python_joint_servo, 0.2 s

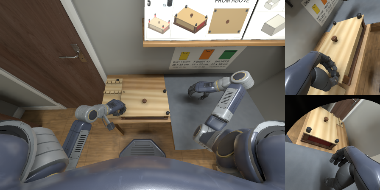R joints 42 27 -6 86 44 -115 -86, 416 -337 148, 0 0 -100, 38 92 0, 42, tips 15 18 124, 21 75 126, 4 76 126, -13 76 122, -27 78 110. L joints -44 -27 35 124 34 -66 -28, 324 135 114, 2 -4 -100, -76 65 -4, 14, tips 15 -33 124, 24 -62 125, 6 -62 125, -11 -43 56, -22 -42 51. Torso joints 660. Base. Head 0 60. Camera 99 0 724, 50 0 -87, 0 -100 0
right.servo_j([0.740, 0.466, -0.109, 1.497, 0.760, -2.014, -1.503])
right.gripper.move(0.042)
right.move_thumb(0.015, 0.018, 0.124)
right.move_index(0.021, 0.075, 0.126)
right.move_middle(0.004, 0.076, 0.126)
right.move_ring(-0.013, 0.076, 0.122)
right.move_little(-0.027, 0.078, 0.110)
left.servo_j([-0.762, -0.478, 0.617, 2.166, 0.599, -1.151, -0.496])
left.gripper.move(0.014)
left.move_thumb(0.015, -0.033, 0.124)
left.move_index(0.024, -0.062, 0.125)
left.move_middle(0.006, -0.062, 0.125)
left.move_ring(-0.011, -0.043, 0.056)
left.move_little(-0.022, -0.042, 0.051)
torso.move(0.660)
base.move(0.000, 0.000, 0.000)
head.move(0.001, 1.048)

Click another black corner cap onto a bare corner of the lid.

right.move_middle(0.004, 0.075, 0.126)
right.move_ring(-0.013, 0.075, 0.122)
left.servo_j([-0.758, -0.483, 0.615, 2.153, 0.614, -1.135, -0.507])
left.gripper.move(0.000)
left.move_thumb(0.016, -0.045, 0.120)
left.move_index(0.023, -0.056, 0.123)
left.move_middle(0.005, -0.056, 0.123)
